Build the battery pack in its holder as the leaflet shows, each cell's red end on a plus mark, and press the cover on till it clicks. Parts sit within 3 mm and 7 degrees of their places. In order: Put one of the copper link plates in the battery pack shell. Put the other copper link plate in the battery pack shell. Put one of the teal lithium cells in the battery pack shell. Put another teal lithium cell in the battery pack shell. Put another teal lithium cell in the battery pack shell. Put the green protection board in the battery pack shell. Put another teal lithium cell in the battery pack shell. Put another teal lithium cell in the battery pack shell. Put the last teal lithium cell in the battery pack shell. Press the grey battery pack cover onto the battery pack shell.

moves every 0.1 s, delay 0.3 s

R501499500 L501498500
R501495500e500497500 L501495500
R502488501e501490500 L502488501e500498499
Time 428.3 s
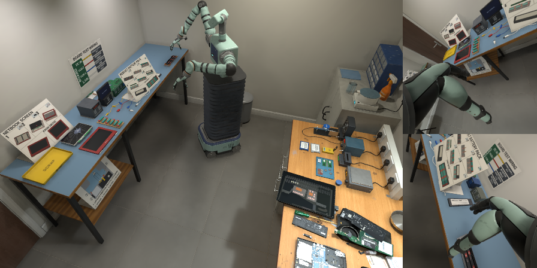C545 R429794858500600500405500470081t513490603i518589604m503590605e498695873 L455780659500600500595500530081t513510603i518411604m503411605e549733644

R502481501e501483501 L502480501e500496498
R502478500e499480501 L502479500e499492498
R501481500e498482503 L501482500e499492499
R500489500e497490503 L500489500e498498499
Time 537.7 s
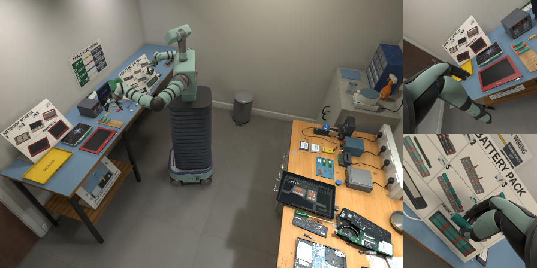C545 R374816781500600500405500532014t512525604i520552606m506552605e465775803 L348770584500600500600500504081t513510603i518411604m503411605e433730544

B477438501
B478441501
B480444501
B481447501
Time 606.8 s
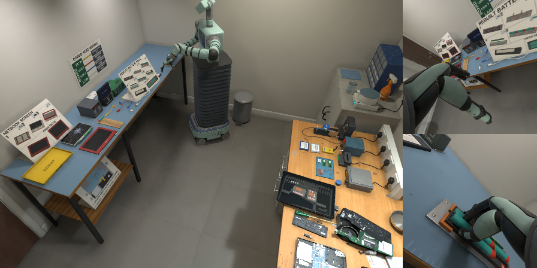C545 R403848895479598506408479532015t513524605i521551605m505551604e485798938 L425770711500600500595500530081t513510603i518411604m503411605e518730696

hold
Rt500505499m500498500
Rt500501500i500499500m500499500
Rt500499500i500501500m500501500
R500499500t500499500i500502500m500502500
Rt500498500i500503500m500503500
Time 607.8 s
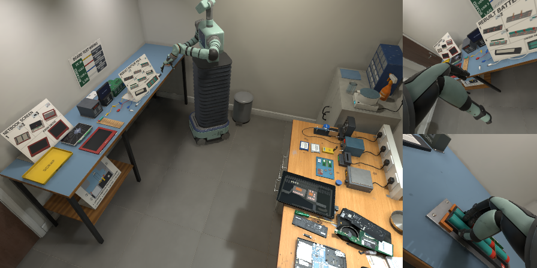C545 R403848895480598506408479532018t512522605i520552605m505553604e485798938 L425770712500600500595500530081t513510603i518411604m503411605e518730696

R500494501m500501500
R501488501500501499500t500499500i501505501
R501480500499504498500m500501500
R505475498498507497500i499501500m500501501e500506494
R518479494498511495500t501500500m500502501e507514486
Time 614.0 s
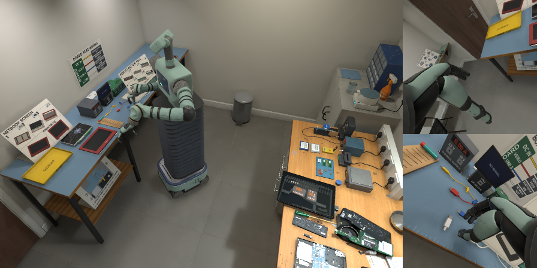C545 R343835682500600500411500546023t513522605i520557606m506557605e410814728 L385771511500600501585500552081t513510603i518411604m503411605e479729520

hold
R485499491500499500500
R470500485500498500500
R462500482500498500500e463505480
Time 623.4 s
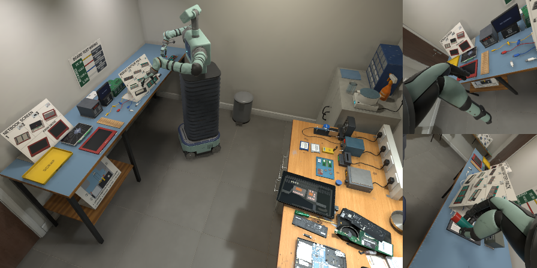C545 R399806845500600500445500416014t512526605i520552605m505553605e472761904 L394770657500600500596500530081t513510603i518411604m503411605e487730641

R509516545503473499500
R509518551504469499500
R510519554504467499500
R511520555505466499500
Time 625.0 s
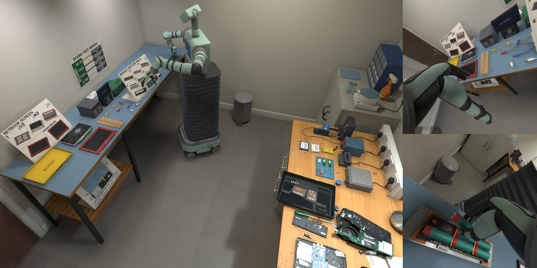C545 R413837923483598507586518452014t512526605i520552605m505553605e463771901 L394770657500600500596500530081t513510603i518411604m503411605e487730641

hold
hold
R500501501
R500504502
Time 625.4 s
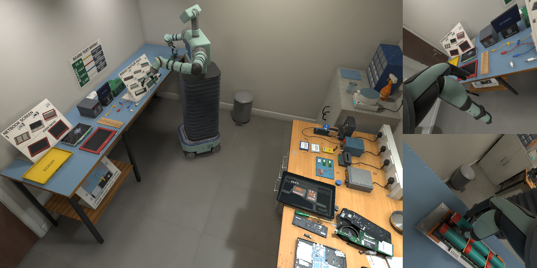C545 R414844927480598506593521469014t512526605i520552605m505553605e462777899 L394770657500600500596500530081t513510603i518411604m503411605e487730641

R500505501
R500504499
R500503498
R500502497
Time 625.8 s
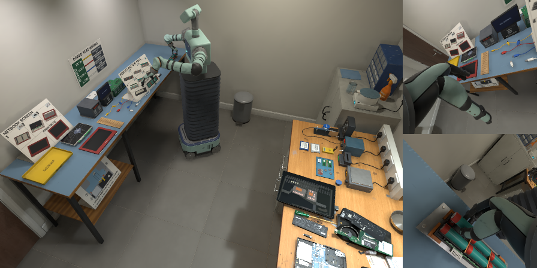C545 R414845927480598506593521469014t512526605i520552605m505553605e462778898 L394770657500600500596500530081t513510603i518411604m503411605e487730641

R500501498
R501501499
R501500500
hold
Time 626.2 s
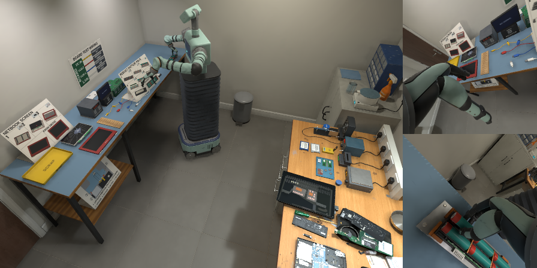C545 R414847927480598506593521469014t512526605i520552605m505553605e461780898 L394770657500600500596500530081t513510603i518411604m503411605e487730641

hold
Rt501507498i499496499m500497499
Rt500502500i500499500m500499500
Rt500499500i500501500m500501500
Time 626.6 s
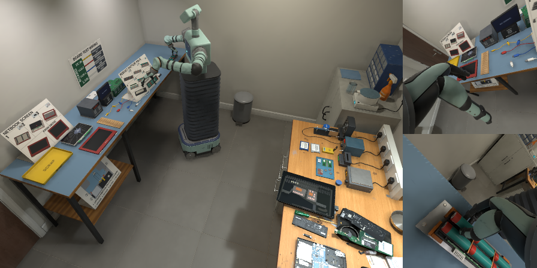C545 R414848927480598507593521469014t512526605i520552605m505553605e461780897 L394770657500600500596500530081t513510603i518411604m503411605e487730641

Rt500498500i500501500m500501500
Rt500498500i500502500m500502500
Rt500497500i500502500m500502500
Rt500497500
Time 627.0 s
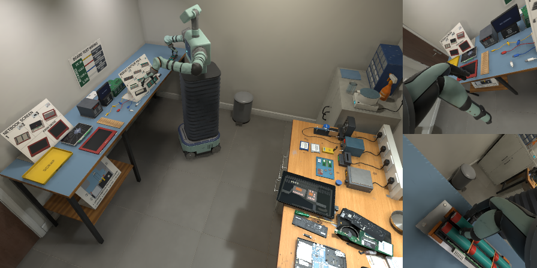C545 R414848927480598507593521469016t512525605i521553606m505554605e461780897 L394770657500600500596500530081t513510603i518411604m503411605e487730641

Rt500496500
Rt500496500m500499499
R500494500m500499500
R500488499500501500500t500496501
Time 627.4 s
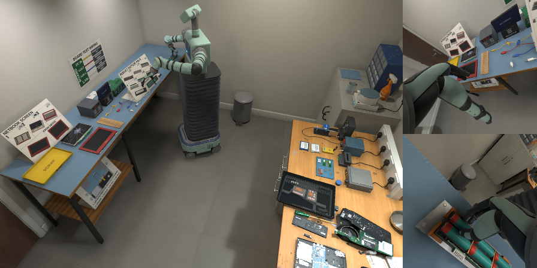C545 R414848927480598507593521469019t512524604i521555606m505556605e461780897 L394770657500600500596500530081t513510603i518411604m503411605e487730641

R499484497499507499500t501499500i500501499
R497483493499513499500t501501500i500501500m500501500
R492484486499516498500
R489486481499517498500t500502500
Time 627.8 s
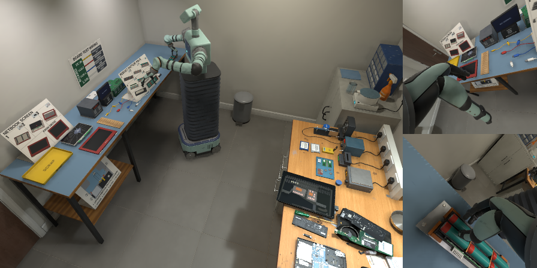C545 R414846927480598507593521469022t512521604i521555606m505555605e462779898 L394770657500600500596500530081t513510603i518411604m503411605e487730641

R493491487499511499500
R498496495t500501500
hold
hold
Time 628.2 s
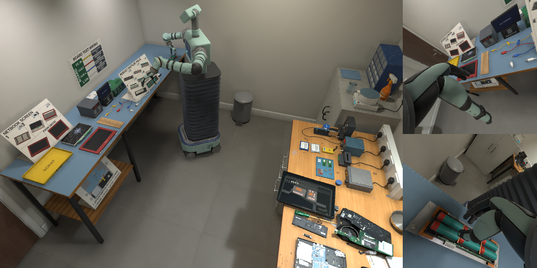C545 R411840923484598509585519451022t513521604i521556606m505556605e460773901 L394770657500600500595500530081t513510603i518411604m503411605e487730641

R496493493499510499500t500497500i499502500m500502500
R490487483498519498500t500492500i499508500m500508500
R481487469498522498500t500487500i500513500m500513500e491494502
R474490458498523498500t500483500i500517500m500517500e488501499
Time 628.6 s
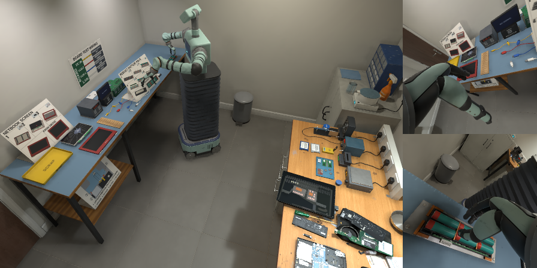C545 R410839920485598510582518446021t513522604i521556606m505556605e459772901 L394770657500600500596500530081t513510603i518411604m503411605e487730641

R470494451497522498500t500484500i500515500m500516500e486503497
R470497449497519499500e484506496
R470499449497517499500m500505500
R469500449497517499500
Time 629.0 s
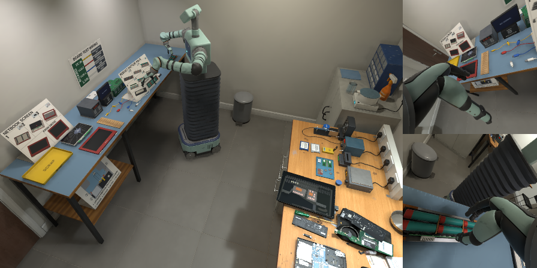C545 R404835911490599511565515426040t512514605i520566606m505566605e456770902 L394770657500600500595500530081t513510603i518411604m503411605e487730641

R469501449497516500500
R470502449497516501500
R470504449497516501500
R470505449497516500500
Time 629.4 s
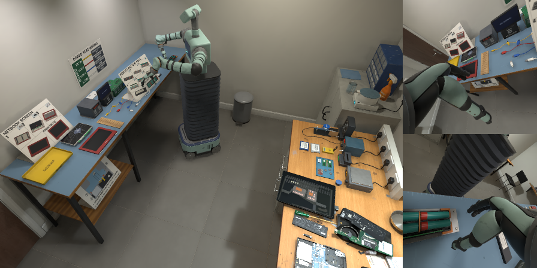C545 R388835886497599510539510408065t512500605i520578606m505579605e448773899 L394770657500600500596500530081t513510603i518411604m503411605e487730641

R469506450497517500500
R470508450497519501500e483524477
R472510452497521502500e487526476
R474512456496522502500
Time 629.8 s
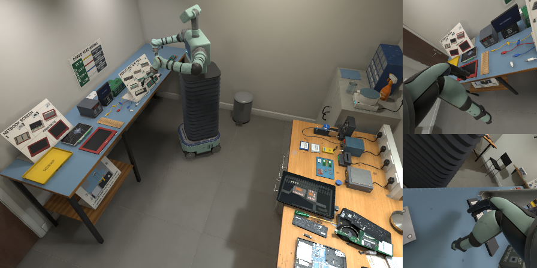C545 R375837864500600507516507402066t512500605i520578606m505579605e439781893 L394770657500600500595500530081t513510603i518411604m503411605e487730641

R481513468496522502500
R489513480497520502500
R496508490498512501500
R499502497499504501500
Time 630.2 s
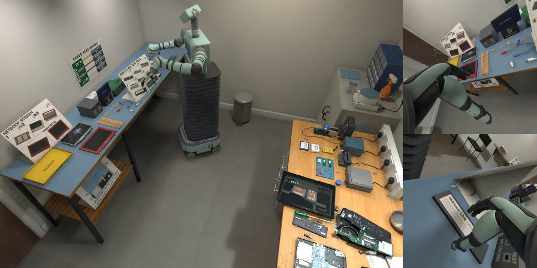C545 R362842843501600503486503401066t512500605i520578606m505579605e432790883 L394770657500600500596500530081t513510603i518411604m503411605e487730641

hold
hold
R502507501
R502515502501501501500
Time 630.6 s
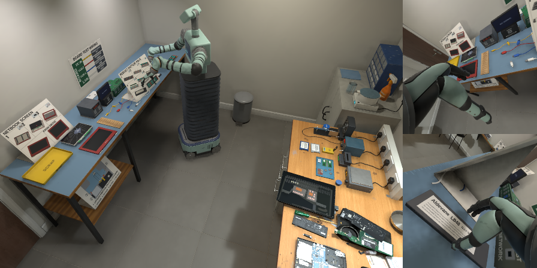C545 R359846838501600500467500406066t512500605i520578606m505579605e433795880 L394770657500600500596500530081t513510603i518411604m503411605e488730641

R502514501
R501510500t500502500m500497500
Rt500505500i500497500m500495500
R501500500
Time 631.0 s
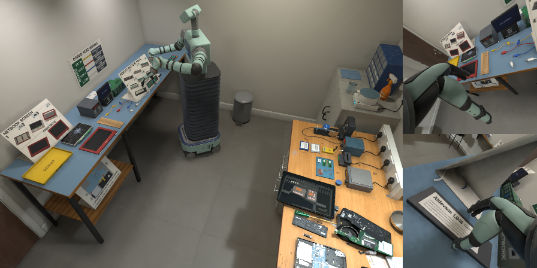C545 R359850838500600500467500406066t512500605i520578606m505579605e434796879 L394770657500600500596500530081t513510603i518411604m503411605e487730641

Rt500505500m500495500
Rt500504500i500497500m500495500
Rt500504500m500495500
Rt500504500i500497500m500495500
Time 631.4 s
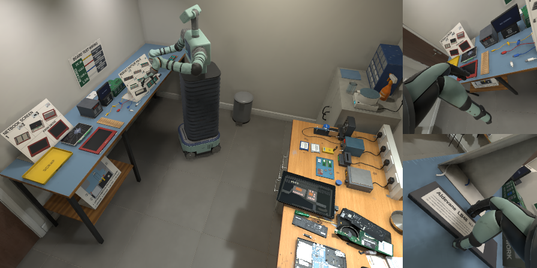C545 R359853838500600500466500406061t513503605i520577606m505575605e434797877 L394770657500600500596500530081t513510603i518411604m503411605e488730641

Rt500499500i500497500m500500499
hold
Ri500497500
Ri500497499
Rm500500501
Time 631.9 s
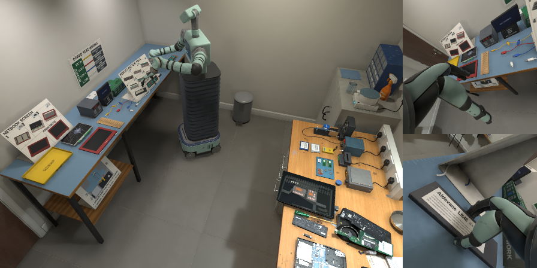C545 R359853838500600500466500406053t513506605i520572606m505570605e434797877 L394770657500600500596500530081t513510603i518411604m503411605e487730641

Rt500502500i500501500
Rt501515499i500496500m500494499
Rt502528496i499489499m500487497
Rt502535493i499483498m500483496
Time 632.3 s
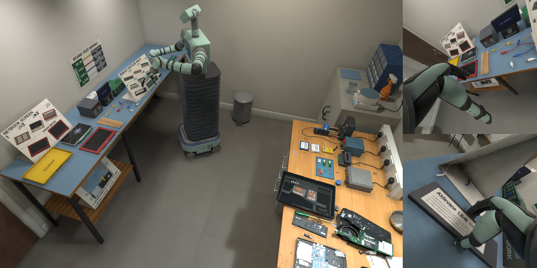C545 R359853838500600500466500406053t513505605i520569605m505571605e434797877 L394770657500600500596500530081t513510603i518411604m503411605e487730641

R501497500t502533492
R501493500t502534491i499480497m499481496
R501487501500501500500
R503481505500508500500t503534491m499481495
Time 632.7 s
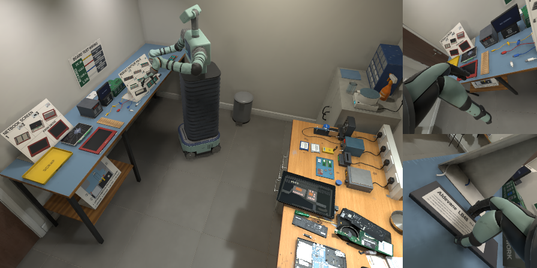C545 R359853838500600500466500406049t513509605i520570605m506570605e434797877 L394770657500600500596500530081t513510603i518411604m503411605e487730641

R508478511500517500500
R517476525499525500500e535492522
R526476539499529500500e548489524
R531480549500529500500
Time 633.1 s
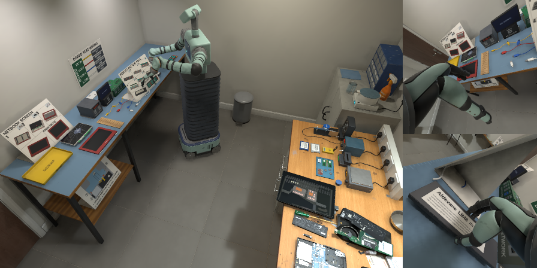C545 R360848839500600501462500408048t512509605i520569605m505569605e436795880 L394770657500600500596500530081t513510603i518411604m503411605e487730641

R533485553500526500500
R534490554500524500500
R534492554500523500500e551488505
R534494554500522500500e548491500
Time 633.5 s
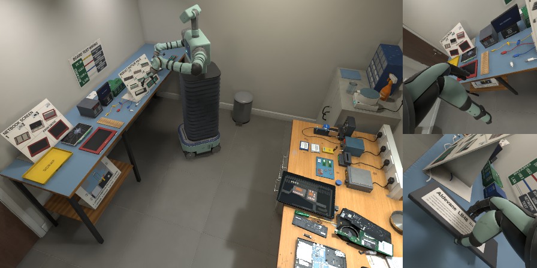C545 R368839851500600500432500427048t513509605i520569605m505569605e455790890 L394770657500600500596500530081t513510603i518411604m503411605e488729641

R535497555500523500500e544491497
R535500555500524500500e540493493
R535502555501525499500e535495490
R534508554501528499500e530501487
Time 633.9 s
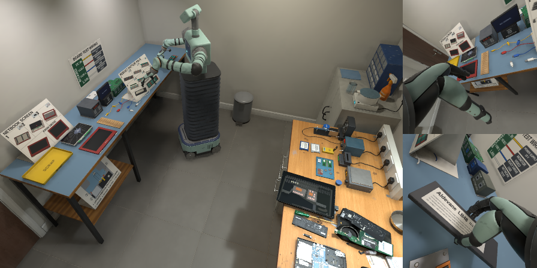C545 R384835878499600500409499460048t513509605i520569605m505569605e477784894 L394770657500600500596500530081t513510603i518411604m503411605e487730641

R530513549501530500500e523508484
R522516535501529500500e514516481
R513517520500525500500e506520480
R506512508500515499500
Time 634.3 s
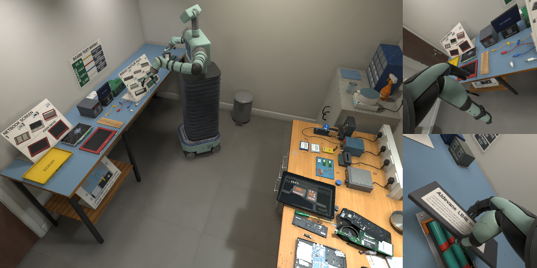C545 R398836901499600500400499497048t513509605i520569605m505569605e492782890 L395770657500600500596500530081t513510603i518411604m503411605e487730641

R502504502501505499500
hold
hold
R500502500500500499500
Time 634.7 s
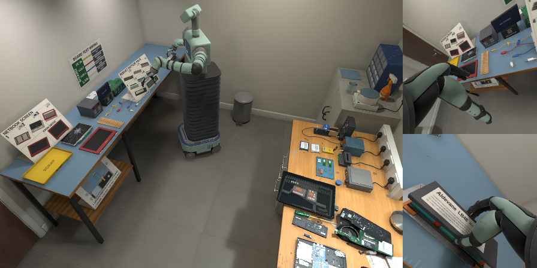C545 R405842912499600499405499531048t513509605i520569605m505569605e496788883 L395770657500600500596500530081t513510603i518411604m503411605e487730641

R499504500499501497500
R497504501496501492500
R496504503494500489500
R498503503495500492500
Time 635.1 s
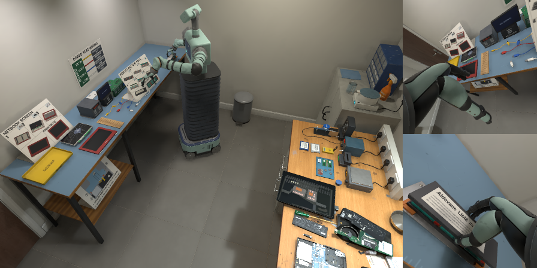C545 R405843912500600500405500532048t513508605i520569605m505569605e496789883 L394770657500600500596500530081t513510603i518411604m503411605e487730641

R499503501
hold
R502500498
R503500497
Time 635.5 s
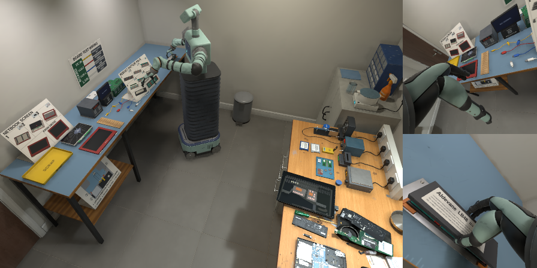C545 R404846913512599493406514532048t513508605i520569605m505569605e490787888 L394770657500600500596500530081t513510603i518411604m503411605e487730641

R502499497501500501500
R502500498503500504500
R502502499504500507500
R502503499504500507500
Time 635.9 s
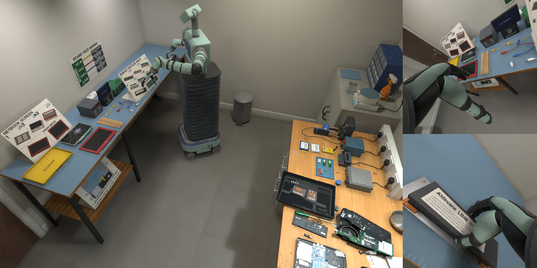C545 R404847912513599493406514532048t513509605i520569605m505569605e490787887 L395770657500600500596500530081t513510603i518411604m503411605e487730641

R502503499504500505500
hold
hold
hold
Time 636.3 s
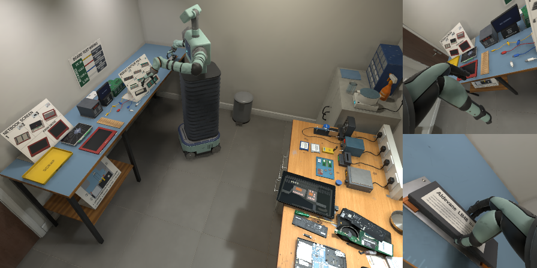C545 R404848912505600497406506532048t513508605i520569605m505569605e493790883 L394770657500600500596500530081t513510603i518411604m503411605e487730641

hold
R501502500
R500504500t504535491i498481497m500483496
R501506500
R501508500
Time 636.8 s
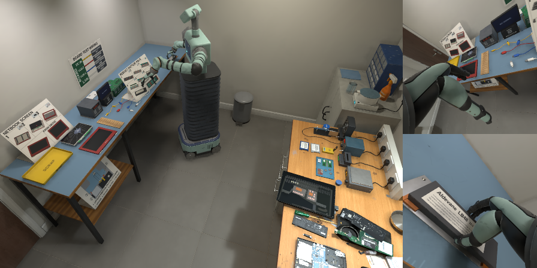C545 R405848912502600500405502532048t513509605i520569605m505569605e494791882 L394770657500600500596500530081t513510603i518411604m503411605e487730641

R501509500499500500500
R501510500
R501510500
hold
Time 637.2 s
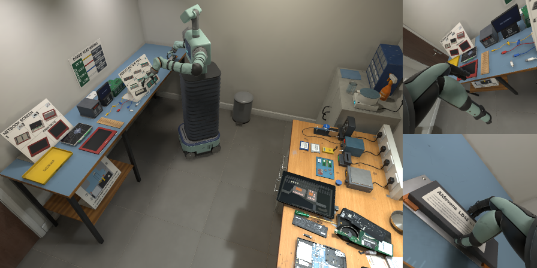C545 R405849912502600501405501533048t513509605i520569605m506569605e493791882 L395770657500600500596500530081t513510603i518411604m503411605e487730641

hold
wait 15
R501507500500500499500
R501504500500500500500
R501502500
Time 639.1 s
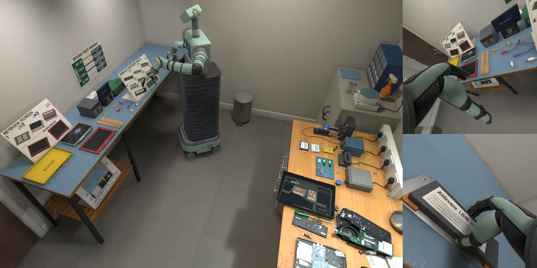C545 R404849912501600500405501533048t512509605i520569605m506569605e493791882 L395770656500600500596500530081t513510603i518411604m503411605e487730641

R501501500t502527494i499486498m499486497
R500501500t500509499i500495499m500495499
Rt500499500i500501500m500501500
R501501500t500499500
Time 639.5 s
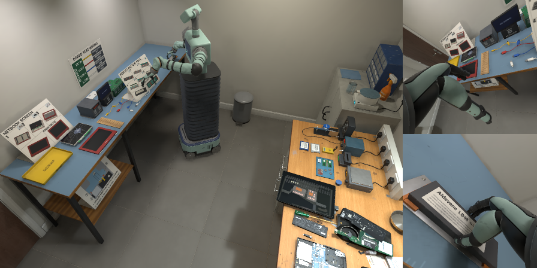C545 R404849912501600500405501533048t513509605i520569605m506569605e494791882 L395770657500600500596500530081t513510603i518411604m503411605e487730641

Rt500499500i500502500m500502500
Rt500498500i500502500m500502500
Rt500494500i500505500m500505500
Rt500491500i500510500m500510500
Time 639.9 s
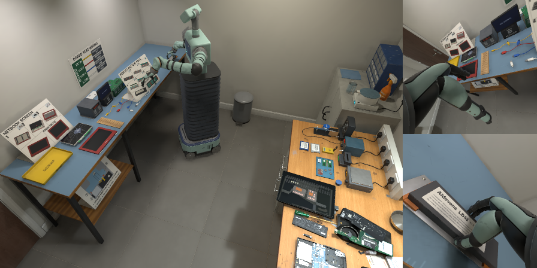C545 R405849912501600500405501533052t512506604i520571605m506571605e494791882 L395770657500600500596500530081t513510603i518411604m503411605e487730641

Rt500494500i500507500m500507500
Rt500498500i500502500m500503500
R500498500
R500495500
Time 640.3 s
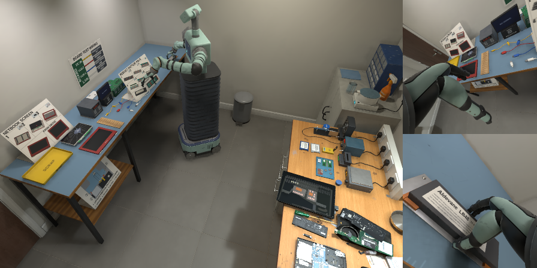C545 R405849912501600500405501533062t512502605i520576605m506576605e494791882 L395770657500600500596500530081t513510603i518411604m503411605e487730641

R500490500t501497500i500504500m500503500
R500484499t501492499i500507500m500509500
R501478499t500491499i499507500m500510500
R500471500t500493499i499505499e505489507
